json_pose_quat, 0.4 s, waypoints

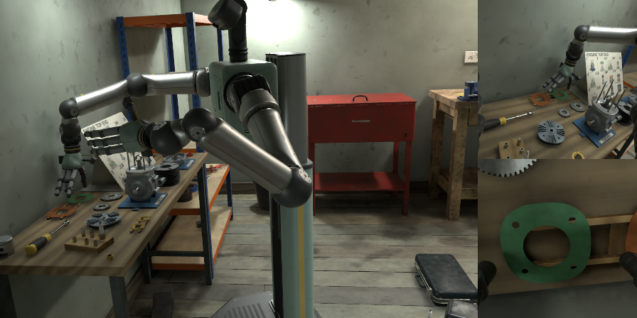R 672 -237 54, 4 3 -100, 35 94 4, 110, tips 0 -65 145, 23 102 129, 0 63 147, -23 103 129. L 452 339 372, 49 -87 -7, -85 -50 18, 126, tips 0 76 145, 23 -74 147, 0 -74 147, -23 -74 147. Base. Camera 378 1495 596, -19 -94 -27, -98 21 -5
{"right": {"position": [0.672, -0.237, 0.054], "rotation": [0.014, 0.176, 0.984, 0.020], "gripper": 0.110, "thumb": [0.000, -0.065, 0.145], "index": [0.023, 0.102, 0.129], "middle": [0.000, 0.063, 0.147], "ring": [-0.023, 0.103, 0.129]}, "left": {"position": [0.452, 0.339, 0.372], "rotation": [0.395, 0.662, -0.311, 0.556], "gripper": 0.126, "thumb": [0.000, 0.076, 0.145], "index": [0.023, -0.074, 0.147], "middle": [0.000, -0.074, 0.147], "ring": [-0.023, -0.074, 0.147]}, "base": [0.000, 0.000, 0.000]}

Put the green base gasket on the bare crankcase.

{"right": {"position": [0.668, -0.247, 0.055], "rotation": [0.003, 0.174, 0.985, 0.007], "thumb": [0.000, -0.064, 0.145], "index": [0.023, 0.103, 0.128]}, "left": {"rotation": [0.394, 0.662, -0.311, 0.556]}}
